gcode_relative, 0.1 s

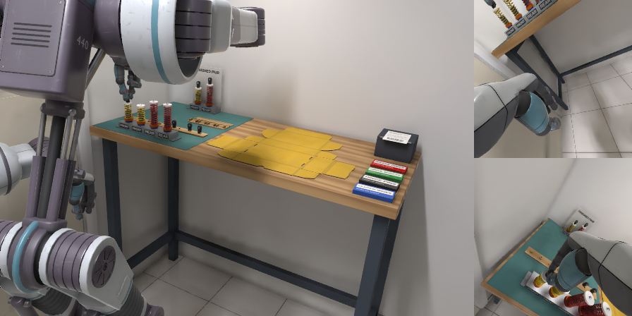R 629 168 979, 0 1 -100, 97 -26 0, 0, tips 21 43 153, 25 71 155, 9 56 79. L 274 169 688, 0 0 -100, -100 0 0, 20, tips 22 -38 153, 30 -78 154, 6 -78 154. Base. Camera -753 -479 1333, 92 16 -36, 19 -98 6

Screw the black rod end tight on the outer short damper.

T1 G91 G1 X0.0 Y0.0 Z0.0 A0.0 B0.0 C0.0 S2.7
T1 M100 (thumb) -1.0 -2.4 0.0
T1 M100 (index) -1.1 3.7 0.2
T2 G91 G1 X0.0 Y0.0 Z0.0 A0.0 B0.0 C0.0 S20.2
